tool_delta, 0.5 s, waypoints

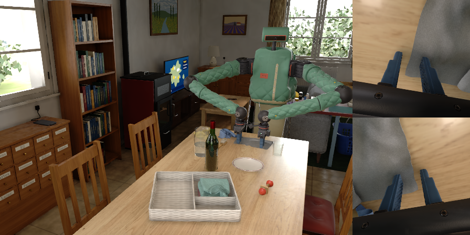R 448 784 1958, 1 100 2, -48 2 -88, 30. L 590 785 1878, 1 100 2, 48 -2 88, 30. Base. Camera 811, 0 30 95, 100 0 0

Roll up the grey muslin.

R500498513499500500496 L500504513501500500495
